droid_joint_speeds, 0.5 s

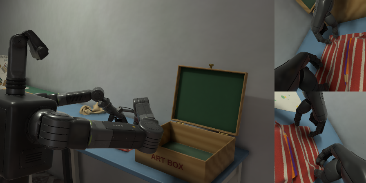R joints 83 26 -72 77 68 -62 8, 639 -71 27, -3 -2 -100, 76 64 -4, 17, tips 15 31 125, 24 62 125, 6 63 125, -10 41 62, -21 40 56. L joints 84 26 -71 75 74 -62 0, 635 71 30, -5 2 -100, -70 71 5, 48, tips 15 -16 124, 24 -78 126, 7 -78 125, -10 -40 66, -21 -39 60. Torso joints 173. Base. Camera -420 -942 615, 75 62 -25, 63 -77 -1

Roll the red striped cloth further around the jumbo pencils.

[0.07, -0.07, -0.04, -0.04, -0.10, -0.23, 0.39, 0.64, 0.000, -0.011, 0.000, 0.000, 0.014, 0.000, 0.000, 0.013, 0.000, 0.000, 0.000, 0.005, -0.001, -0.001, 0.005, 0.10, -0.06, -0.11, 0.00, -0.17, -0.18, 0.56, 0.51, 0.000, 0.000, 0.000, 0.000, 0.000, 0.000, 0.000, 0.000, 0.000, 0.000, 0.000, 0.000, 0.000, 0.000, 0.000, 0.000, 0.000, 0.000, 0.000]
